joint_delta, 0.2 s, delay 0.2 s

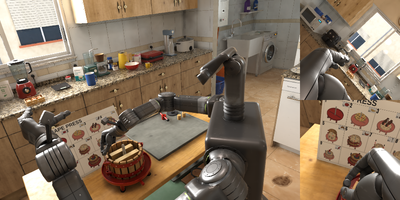R joints 87 17 -80 96 43 -87 119, 561 34 1024, 23 44 -87, 85 -52 -4, 4, tips 15 32 124, 16 58 125, 6 45 63, -10 43 56, -22 42 51. L joints 59 41 -1 102 73 -59 77, 543 263 1353, 36 -93 2, -92 -36 -16, 96, tips 15 12 123, 21 -106 124, 4 -106 125, -13 -107 122, -28 -104 102. Torso joints 292. Base. Camera 13 671 1622, 37 -83 -41, -93 -36 -10

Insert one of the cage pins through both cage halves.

R475501482498474520513496t501511497i502490497m500500500r500500500l501499500 L499500500500500501499500 B500500500
